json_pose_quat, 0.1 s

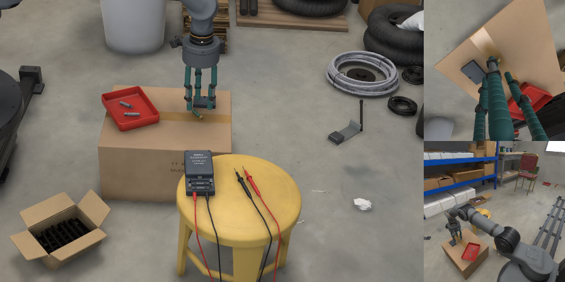R 703 88 245, 1 0 -100, 16 -99 1, 50. Base. Camera 735 -1348 1243, 1 78 -62, 100 3 5
{"arm": {"position": [0.703, 0.088, 0.245], "rotation": [0.003, 0.997, 0.079, 0.004], "gripper": 0.050}, "base": [0.000, 0.000, 0.000]}

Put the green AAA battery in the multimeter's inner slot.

{"arm": {"position": [0.703, 0.088, 0.246], "rotation": [0.002, 0.997, 0.079, 0.005]}}
